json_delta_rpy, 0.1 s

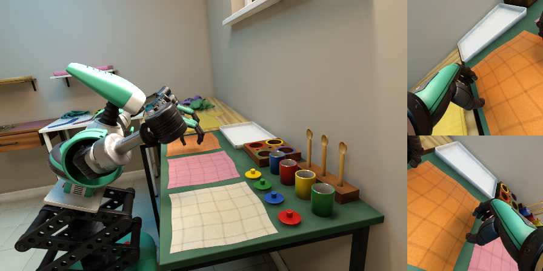R 492 11 828, -1 -1 -100, 100 -4 -1, 49, tips 15 14 125, 21 78 125, 4 78 126, -12 78 122, -27 80 109. L 514 216 834, 1 0 -100, -100 4 -1, 51, tips 15 -13 125, 21 -80 126, 4 -78 126, -12 -78 122, -28 -80 109. Base. Camera 377 -1005 1189, 16 94 -31, 97 -20 -11

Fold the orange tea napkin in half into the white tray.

{"right": {"grip": 0.34, "thumb": {"thumb_x": 0.0, "thumb_y": -1.0, "thumb_z": 0.0}}, "left": {"position": {"x": -0.6, "y": 0.0, "z": -0.1}, "grip": 0.47, "thumb": {"thumb_x": 0.0, "thumb_y": -2.5, "thumb_z": -0.5}, "index": {"index_x": 0.0, "index_y": 1.6, "index_z": -0.5}, "middle": {"middle_x": 0.0, "middle_y": 1.5, "middle_z": -0.5}}}
